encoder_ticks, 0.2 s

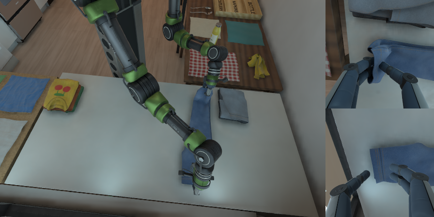R joints 7 32 62 -28 -69 -128, 691 -337 72, -2 4 -100, -58 81 5, 44, tips 0 -31 145, 12 30 147, -12 30 147. L joints -13 -3 111 26 -77 140, 470 83 81, 0 -1 -100, 59 -81 1, 0, tips 0 6 142, 12 -7 145, -12 -8 145. Torso joints 647. Base. Camera 609 -499 838, -29 38 -88, 76 65 3
2126,2415,2755,1728,1259,591,44,0,-31,145,12,30,147,-12,30,147,1902,2013,3316,2345,1172,3644,0,0,6,142,12,-7,145,-12,-8,145,647,0,0,2048

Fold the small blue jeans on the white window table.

2126,2414,2756,1728,1259,591,44,0,-31,145,12,30,147,-12,30,147,1854,2071,3277,2280,1120,3701,0,0,-1,139,12,0,141,-12,1,142,647,0,0,2048
